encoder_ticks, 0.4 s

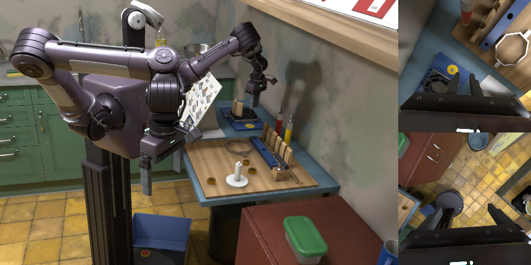R joints -6 143 24 108 -81 54 128, 406 -312 336, 0 0 -100, 0 -100 0, 110. L joints 132 24 96 97 59 34 -51, 229 644 155, 0 0 -100, -21 -98 0, 23. Torso joints 718. Base. Camera 850 -908 842, -45 77 -46, 85 53 5
1985,3680,2325,3274,1130,2662,3499,110,3549,2316,3138,3157,2724,2437,1472,23,718,0,0,2048

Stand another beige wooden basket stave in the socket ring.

1986,3679,2326,3275,1130,2662,3500,110,3491,2146,3230,3213,2754,2404,1420,23,718,0,0,2048
